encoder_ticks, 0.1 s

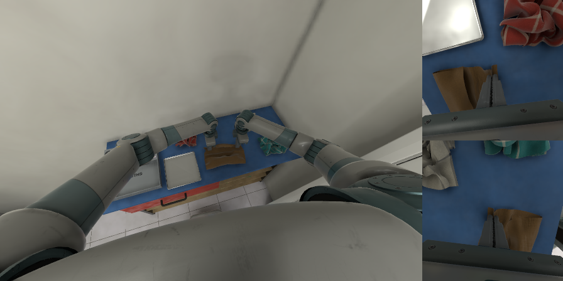R joints 31 36 -54 89 45 -83 -45, 547 -275 793, 1 0 -100, -100 8 -1, 2. L joints 53 -3 -88 60 55 -75 -25, 566 -100 793, 0 0 -100, 100 -3 0, 2. Torso joints 900. Base. Head -12 58. Camera 124 -16 1610, 51 -11 -85, -21 -98 0
2401,2457,1437,3060,2565,1101,1536,2,2648,2017,1045,2732,2673,1196,1767,2,900,0,0,2048,1911,2709

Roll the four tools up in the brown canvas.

2409,2464,1438,3075,2579,1080,1532,5,2655,2026,1052,2757,2679,1176,1782,6,900,0,0,2048,1911,2709
